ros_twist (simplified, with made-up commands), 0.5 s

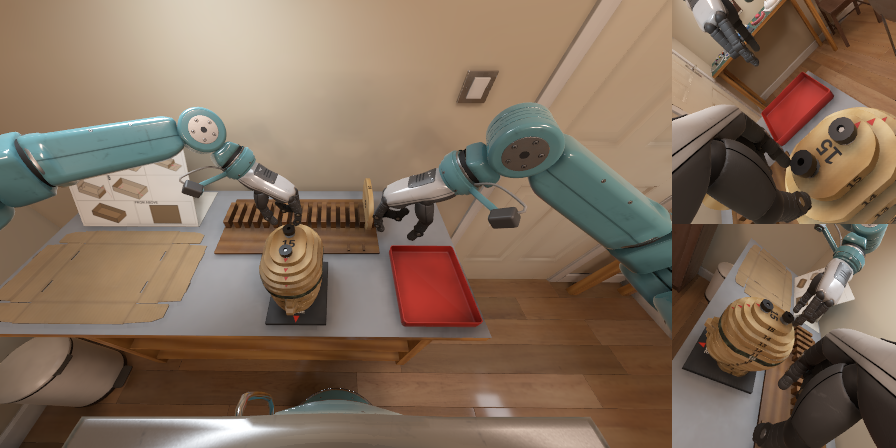R 399 -116 293, 1 0 -100, 35 94 0, 27, tips 15 18 124, 15 76 126, 6 44 74. L 463 116 250, 0 -1 -100, 4 100 -1, 18, tips 16 -25 124, 15 -73 126, 6 -43 75. Base. Head 0 49. Camera 125 -1 621, 66 0 -75, 0 -100 0

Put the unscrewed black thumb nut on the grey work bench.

right_twist: {linear: {x: 0.000, y: 0.000, z: 0.000}, angular: {x: 0.00, y: 0.00, z: 0.00}}
right_gripper: {position: 0.027}
right_thumb: {thumb_x: 0.000, thumb_y: 0.000, thumb_z: 0.000}
right_index: {index_x: 0.000, index_y: 0.000, index_z: 0.000}
right_middle: {middle_x: 0.000, middle_y: 0.000, middle_z: 0.000}
left_twist: {linear: {x: -0.040, y: -0.023, z: -0.009}, angular: {x: 0.00, y: 0.00, z: 0.00}}
left_gripper: {position: 0.016}
left_thumb: {thumb_x: 0.000, thumb_y: 0.000, thumb_z: 0.000}
left_index: {index_x: 0.000, index_y: 0.000, index_z: 0.000}
left_middle: {middle_x: 0.000, middle_y: 0.000, middle_z: 0.000}
cmd_vel: {linear: {x: 0.001, y: 0.000}, angular: {z: 0.000}}
head: {pan: 0.00, tilt: 0.00}
